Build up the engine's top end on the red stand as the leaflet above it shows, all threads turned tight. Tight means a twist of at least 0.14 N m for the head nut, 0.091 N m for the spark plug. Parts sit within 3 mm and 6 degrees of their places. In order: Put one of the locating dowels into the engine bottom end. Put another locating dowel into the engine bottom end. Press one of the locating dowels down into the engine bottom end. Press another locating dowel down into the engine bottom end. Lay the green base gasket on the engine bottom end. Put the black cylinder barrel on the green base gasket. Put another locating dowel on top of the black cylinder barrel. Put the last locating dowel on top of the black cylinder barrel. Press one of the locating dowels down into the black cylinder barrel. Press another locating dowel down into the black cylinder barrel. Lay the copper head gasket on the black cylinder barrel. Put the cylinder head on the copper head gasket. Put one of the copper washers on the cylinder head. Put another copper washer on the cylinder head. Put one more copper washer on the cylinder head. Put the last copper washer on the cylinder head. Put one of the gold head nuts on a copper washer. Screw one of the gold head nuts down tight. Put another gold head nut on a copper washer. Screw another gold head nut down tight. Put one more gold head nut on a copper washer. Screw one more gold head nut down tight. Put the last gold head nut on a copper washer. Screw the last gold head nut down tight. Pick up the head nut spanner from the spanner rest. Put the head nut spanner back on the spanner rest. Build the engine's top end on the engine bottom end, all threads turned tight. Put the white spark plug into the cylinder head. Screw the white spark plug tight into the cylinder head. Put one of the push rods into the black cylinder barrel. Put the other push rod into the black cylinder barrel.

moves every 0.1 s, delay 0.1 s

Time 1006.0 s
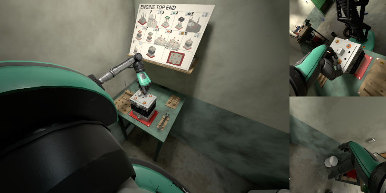C545 R644537223501600500568499573096t515488623i521606624m504606625r487607622l472604602e601550154 L494615372499600499455500589010t518471606i518435608m506456571r490460562l479461556e439568330 E543545

Lm500500502r500500502l500500502
L500499500500499500500r500500502
L500499500500493500500
L499500500500485500500
L499500501500475500500
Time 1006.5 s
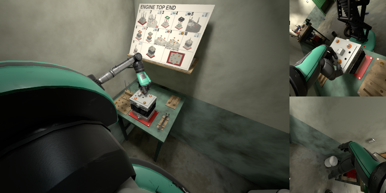C545 R644537223501600500568499573096t515488623i521606624m504606625r487607622l472604602e601550154 L494615372499600499451500587010t518471606i518435608m506456574r490460566l479461559e438568330 E543545

L498500501500467500500
L498500501500464500500
L498499501501464500500
L499499501501471499500e471491486
